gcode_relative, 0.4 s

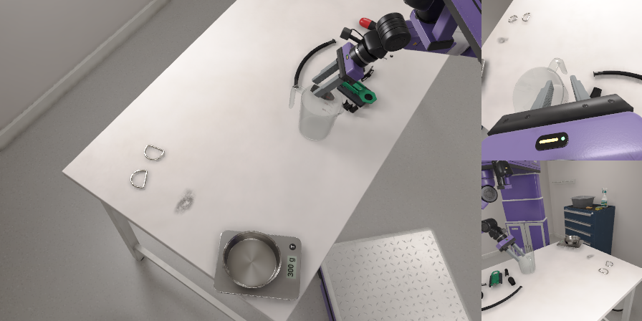R 605 314 137, 7 62 -78, 98 -20 -7, 41. Camera -210 708 1187, 50 -10 -86, -18 -98 1

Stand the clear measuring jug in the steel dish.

G91 G1 X-0.6 Y0.8 Z-0.5 A0.0 B0.0 C0.0 S1.5
